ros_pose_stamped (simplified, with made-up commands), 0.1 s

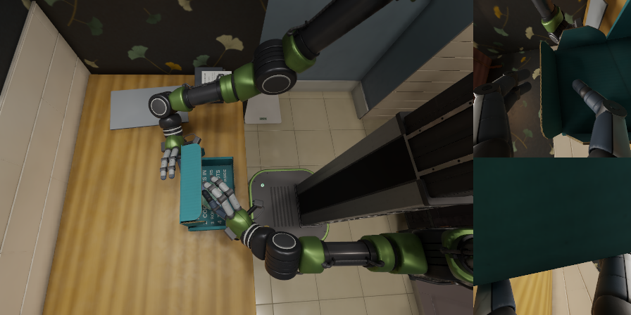R 550 -1 982, -9 100 2, 20 0 98, 126, tips 0 -75 145, 12 74 146, -12 75 146. L 453 51 1080, 65 -76 4, 21 13 -97, 65, tips 0 41 145, 12 -41 146, -12 -40 146. Base. Camera 429 174 1675, -8 -33 -94, -100 5 7
right_pose: {position: {x: 0.5499, y: -0.0009, z: 0.9821}, orientation: {x: -0.040, y: -0.700, z: -0.705, w: 0.105}}
right_gripper: {position: 0.1261}
right_thumb: {thumb_x: 0.0000, thumb_y: -0.0753, thumb_z: 0.1453}
right_index: {index_x: 0.0115, index_y: 0.0744, index_z: 0.1464}
right_middle: {middle_x: -0.0115, middle_y: 0.0745, middle_z: 0.1463}
left_pose: {position: {x: 0.4532, y: 0.0513, z: 1.0796}, orientation: {x: -0.159, y: 0.675, z: -0.642, w: 0.328}}
left_gripper: {position: 0.0650}
left_thumb: {thumb_x: 0.0000, thumb_y: 0.0412, thumb_z: 0.1452}
left_index: {index_x: 0.0115, index_y: -0.0414, index_z: 0.1465}
left_middle: {middle_x: -0.0115, middle_y: -0.0404, middle_z: 0.1463}
base: {forward: 0.0000, left: 0.0000, turn_left: 0.000}

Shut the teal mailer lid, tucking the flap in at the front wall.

right_pose: {position: {x: 0.5501, y: -0.0010, z: 0.9820}, orientation: {x: -0.041, y: -0.700, z: -0.705, w: 0.105}}
right_thumb: {thumb_x: 0.0000, thumb_y: -0.0755, thumb_z: 0.1453}
right_index: {index_x: 0.0115, index_y: 0.0743, index_z: 0.1465}
left_pose: {position: {x: 0.4385, y: 0.0573, z: 1.1048}, orientation: {x: -0.179, y: 0.675, z: -0.667, w: 0.262}}
left_gripper: {position: 0.0723}
left_thumb: {thumb_x: 0.0000, thumb_y: 0.0457, thumb_z: 0.1452}
left_index: {index_x: 0.0115, index_y: -0.0449, index_z: 0.1465}
left_middle: {middle_x: -0.0115, middle_y: -0.0444, middle_z: 0.1462}
base: {forward: 0.0000, left: 0.0002, turn_left: 0.000}
